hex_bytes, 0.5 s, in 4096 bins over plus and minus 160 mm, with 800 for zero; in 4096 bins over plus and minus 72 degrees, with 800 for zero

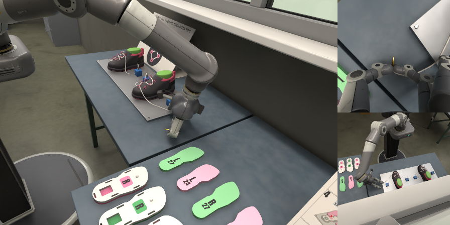R 58 516 608, -24 97 9, 17 -5 98, 0, tips 0 -13 157, 30 117 163, 0 8 160, -30 117 163. Base. Camera 532, 5 58 81, 100 -9 0

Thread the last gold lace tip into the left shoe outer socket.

85E8477C17EC7FE8E0FFF8007FE80580077F856800814803800786853800800800
